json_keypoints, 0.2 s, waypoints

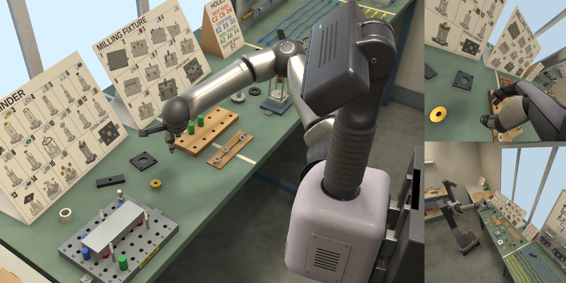R 507 -258 958, 0 1 -100, 50 -87 -1, 29, tips 13 18 104, 20 60 105, 5 60 105, -8 34 55. Base. Camera 54 645 1819, 26 -72 -65, -94 -34 -1
{"arm": {"points": [507.2, -259.5, 1078.2, 495.0, -236.6, 958.4, 519.4, -279.2, 957.9], "thumb": [12.9, 18.2, 104.3], "index": [20.0, 60.2, 105.5], "middle": [5.4, 59.7, 104.8], "ring": [-8.3, 33.9, 55.4]}, "base": [0.0, 0.0, 0.000]}

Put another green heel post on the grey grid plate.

{"arm": {"points": [511.3, -337.1, 1070.3, 499.2, -315.1, 950.4, 523.7, -357.8, 950.2], "thumb": [13.0, 18.1, 104.4], "index": [20.8, 60.2, 105.2], "middle": [5.4, 59.8, 104.8], "ring": [-8.3, 34.0, 54.7]}}
